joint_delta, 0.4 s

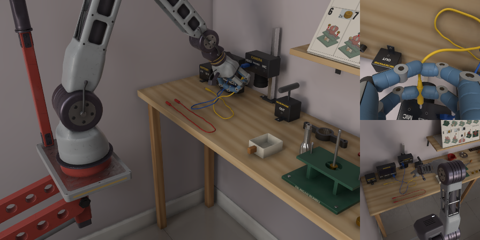R joints 4 17 123 0 3 -109, 896 -42 122, 60 -4 -80, -19 96 -20, 0, tips 22 -3 129, 18 7 130, -18 9 130, -18 -9 130. Torso joints 313. Base. Camera 38 -1042 655, 46 77 -45, 85 -53 -3

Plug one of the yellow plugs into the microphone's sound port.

R571638281502827572501t495524475i500461460m500463463r500537463 B500500500
